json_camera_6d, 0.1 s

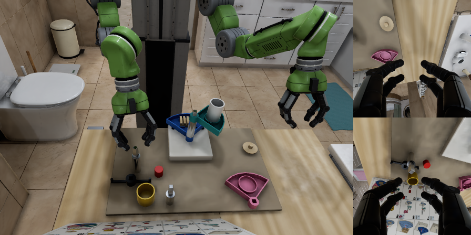R -114 65 661, 6 92 39, 94 -18 27, 39, tips 18 -28 146, 18 27 146, -18 28 147, -18 -28 147. L 353 8 679, 9 90 43, 99 -6 -8, 35, tips 18 26 147, 18 -25 147, -18 -25 146, -18 25 146. Base. Camera 1497, 7 -73 -68
{"right": {"position": [-0.114, 0.065, 0.661], "rotation": [-0.322, -0.354, 0.878, 0.945, -0.181, 0.273], "gripper": 0.039, "thumb": [0.018, -0.028, 0.146], "index": [0.018, 0.027, 0.146], "middle": [-0.018, 0.028, 0.147], "ring": [-0.018, -0.028, 0.147]}, "left": {"position": [0.353, 0.008, 0.679], "rotation": [0.049, -0.433, 0.900, 0.995, -0.060, -0.083], "gripper": 0.035, "thumb": [0.018, 0.026, 0.147], "index": [0.018, -0.025, 0.147], "middle": [-0.018, -0.025, 0.146], "ring": [-0.018, 0.025, 0.146]}, "base": [0.000, 0.000, 0.000]}

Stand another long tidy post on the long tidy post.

{"right": {"position": [-0.116, 0.071, 0.666], "rotation": [-0.314, -0.347, 0.884, 0.948, -0.169, 0.271], "gripper": 0.039, "thumb": [0.018, -0.028, 0.146], "index": [0.018, 0.028, 0.146], "middle": [-0.018, 0.028, 0.146], "ring": [-0.018, -0.028, 0.146]}, "left": {"position": [0.354, 0.008, 0.680], "rotation": [0.049, -0.433, 0.900, 0.995, -0.060, -0.082], "gripper": 0.035, "thumb": [0.018, 0.026, 0.146], "index": [0.018, -0.026, 0.146], "middle": [-0.018, -0.025, 0.146], "ring": [-0.018, 0.025, 0.146]}, "base": [0.000, 0.000, 0.000]}
